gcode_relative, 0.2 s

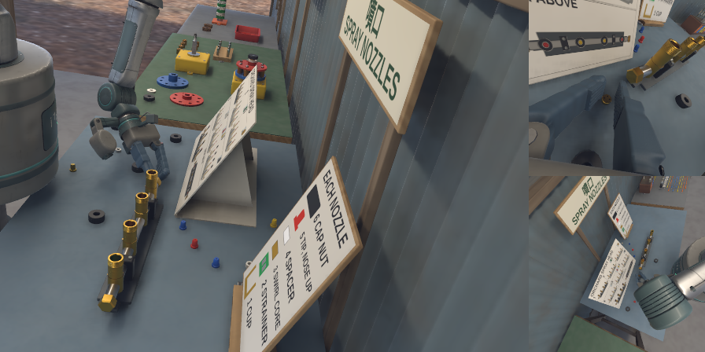R 393 0 849, 38 -77 -52, -85 -51 13, 19. Base. Camera 317 -1025 1460, 29 83 -48, 96 -24 16

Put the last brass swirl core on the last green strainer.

G91 G1 X-0.8 Y0.3 Z-6.6
